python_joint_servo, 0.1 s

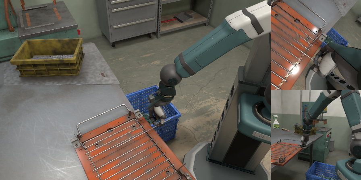R joints 70 16 117 39 64, 249 -408 32, 46 32 -83, -52 -66 -54, 0, tips 18 41 106, 20 54 108, 6 45 63. Torso joints 480. Camera 765 -302 704, -69 -27 -67, -34 94 -2
arm.servo_j([1.218, 0.280, 2.038, 0.677, 1.114])
arm.gripper.move(0.000)
arm.move_thumb(0.018, 0.041, 0.106)
arm.move_index(0.020, 0.054, 0.108)
arm.move_middle(0.006, 0.045, 0.063)
torso.move(0.480)

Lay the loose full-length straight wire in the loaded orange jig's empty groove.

arm.servo_j([1.218, 0.288, 2.046, 0.661, 1.114])
arm.move_thumb(0.019, 0.053, 0.099)
arm.move_index(0.021, 0.042, 0.099)
